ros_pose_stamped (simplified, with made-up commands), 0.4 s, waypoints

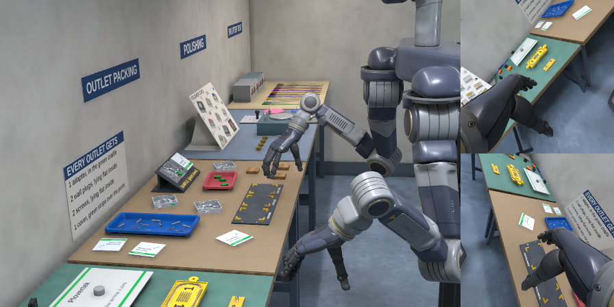R 354 -363 165, 0 0 -100, 86 50 0, 96, tips 15 -12 123, 21 106 124, 4 106 125, -13 107 122, -28 104 102. L 354 357 166, 0 0 -100, -87 50 0, 96, tips 15 12 123, 21 -106 124, 4 -106 125, -13 -107 122, -28 -104 102. Base. Camera 511 1432 756, 1 -96 -28, -100 0 -4
right_pose: {position: {x: 0.3543, y: -0.3631, z: 0.1652}, orientation: {x: -0.498, y: -0.867, z: 0.000, w: 0.000}}
right_gripper: {position: 0.0960}
right_thumb: {thumb_x: 0.0149, thumb_y: -0.0120, thumb_z: 0.1231}
right_index: {index_x: 0.0211, index_y: 0.1056, index_z: 0.1242}
right_middle: {middle_x: 0.0039, middle_y: 0.1063, middle_z: 0.1253}
right_ring: {ring_x: -0.0125, ring_y: 0.1067, ring_z: 0.1216}
right_little: {little_x: -0.0281, little_y: 0.1044, little_z: 0.1022}
left_pose: {position: {x: 0.3543, y: 0.3570, z: 0.1656}, orientation: {x: -0.500, y: 0.866, z: 0.000, w: 0.000}}
left_gripper: {position: 0.0960}
left_thumb: {thumb_x: 0.0151, thumb_y: 0.0121, thumb_z: 0.1231}
left_index: {index_x: 0.0211, index_y: -0.1057, index_z: 0.1242}
left_middle: {middle_x: 0.0040, middle_y: -0.1062, middle_z: 0.1253}
left_ring: {ring_x: -0.0125, ring_y: -0.1069, ring_z: 0.1216}
left_little: {little_x: -0.0281, little_y: -0.1044, little_z: 0.1022}
base: {forward: 0.0000, left: 0.0000, turn_left: 0.000}

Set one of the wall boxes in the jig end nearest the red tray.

right_pose: {position: {x: 0.3544, y: -0.3621, z: 0.1656}, orientation: {x: -0.498, y: -0.867, z: 0.001, w: 0.000}}
left_pose: {position: {x: 0.3543, y: 0.3579, z: 0.1652}, orientation: {x: -0.500, y: 0.866, z: -0.001, w: 0.000}}
base: {forward: 0.0133, left: -0.0441, turn_left: -0.019}
